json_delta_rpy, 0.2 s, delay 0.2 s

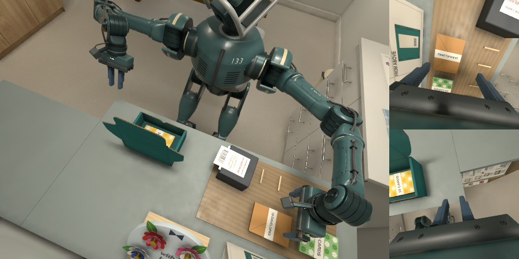R 350 -335 124, 41 -1 -91, 0 -100 1, 26. L 560 378 139, 0 -1 -100, -100 0 0, 110. Base. Camera 741 75 741, -47 -9 -88, -37 93 10

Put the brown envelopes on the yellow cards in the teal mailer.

{"left": {"position": {"x": 1.2, "y": 1.7, "z": -0.4}}}
